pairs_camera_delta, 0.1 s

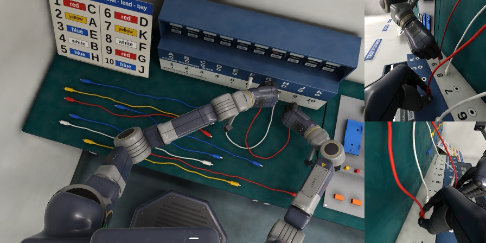R 397 -49 1151, 22 -61 76, -96 -28 5, 2, tips 14 34 125, 17 57 126, 7 45 64, -10 42 57, -21 41 52. L 289 -119 1089, 29 -59 75, -95 -29 14, 0, tips 17 -36 125, 16 -57 126, 7 -45 63, -10 -43 56, -22 -42 51. Base. Camera 1148, -1 -28 -96

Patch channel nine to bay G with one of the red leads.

R: position x=+0 y=-1 z=+1 rotation rx=-0.1 ry=+0.0 rz=+0.0 grip=-2 thumb thumb_x=+1 thumb_y=+9 thumb_z=-2 index index_x=+1 index_y=-9 index_z=-3 middle middle_x=+0 middle_y=+0 middle_z=+0 ring ring_x=+0 ring_y=+0 ring_z=+0 little little_x=+0 little_y=+1 little_z=-1 | L: position x=-1 y=-11 z=+3 rotation rx=+0.4 ry=-0.1 rz=-0.4 thumb thumb_x=+2 thumb_y=-34 thumb_z=-17 index index_x=+7 index_y=+34 index_z=-19 middle middle_x=+0 middle_y=+0 middle_z=+0 ring ring_x=+0 ring_y=+0 ring_z=+0 little little_x=+1 little_y=+0 little_z=+1 | base forward=+0 left=+0 turn_left=+0.0
